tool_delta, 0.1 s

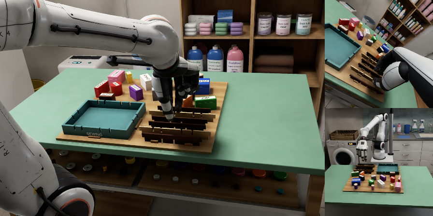R -12 453 827, 2 100 6, 25 -6 97, 22, tips 21 44 177, 34 88 178, 9 88 178, -14 57 94, -30 55 85. Base. Camera 559, -4 47 88, 100 8 0

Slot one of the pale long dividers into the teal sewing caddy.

R515504530497500500499t500500500i500500501m500500500r500500500l500500499 B500500500
